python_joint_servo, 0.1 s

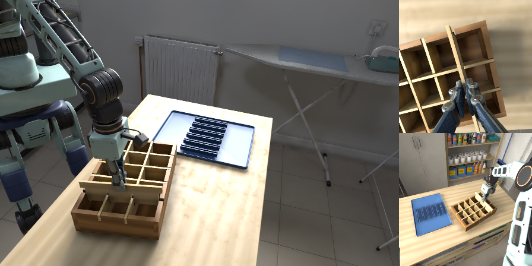R joints 4 44 15 84 -11 51 149, 608 68 124, 4 4 -100, 70 -71 0, 5. Torso joints 432. Base. Camera 1133 -161 699, -59 56 -59, 65 76 7
arm.servo_j([0.071, 0.766, 0.262, 1.466, -0.191, 0.896, 2.596])
arm.gripper.move(0.005)
torso.move(0.432)
base.move(0.000, 0.000, 0.000)

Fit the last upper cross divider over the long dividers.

arm.servo_j([0.041, 0.809, 0.243, 1.419, -0.205, 0.932, 2.613])
arm.gripper.move(0.000)
